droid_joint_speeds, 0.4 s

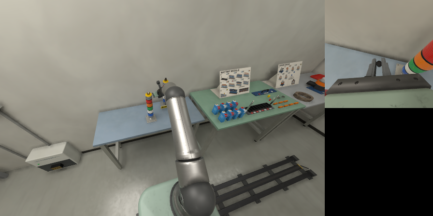R joints 6 61 -4 65 77 25 89, 860 -32 951, 72 27 -63, 35 -94 0, 14. Torso joints 574. Base. Camera 12 128 1590, 70 -20 -69, -27 -96 0

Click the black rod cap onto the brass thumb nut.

[-0.02, -0.44, -0.05, 0.33, -0.17, 0.21, 0.07, 0.93, 0.000, 0.000, 0.000, 0.000]
